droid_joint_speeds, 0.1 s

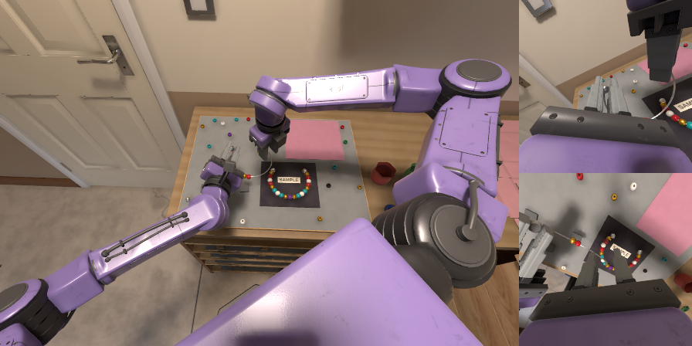R joints 99 69 71 122 54 95 17, 440 -279 960, 7 -5 -100, 12 -99 6, 30. L joints 58 12 84 97 -43 53 45, 494 -193 972, 72 -68 -14, -63 -56 -54, 13. Torso joints 804. Base. Head -32 58. Camera 108 -37 1505, 44 -28 -85, -54 -84 0

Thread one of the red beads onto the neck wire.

[0.08, -0.06, 0.05, -0.06, 0.07, 0.10, -0.07, 0.69, 0.00, 0.00, 0.00, 0.00, 0.00, 0.00, 0.00, 1.00, 0.000, 0.000, 0.000, 0.00, 0.00, 0.00]
